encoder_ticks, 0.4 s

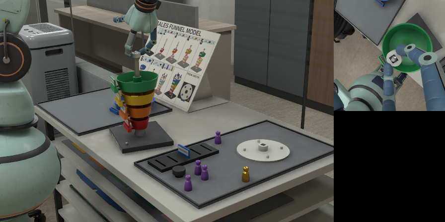R joints 12 2 120 35 60 55, 363 47 1068, 1 48 -88, 6 -88 -48, 93, tips 0 -119 121, 20 10 149, -20 9 149. Torso joints 275. Base. Camera -327 -1188 1389, 51 79 -34, 83 -55 -3
2180,2075,3414,2445,2734,2674,93,0,-119,121,20,10,149,-20,9,149,275,0,0,2048

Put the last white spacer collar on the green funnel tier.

2180,2080,3420,2448,2725,2667,77,0,-119,121,11,9,146,-13,8,146,275,0,0,2048
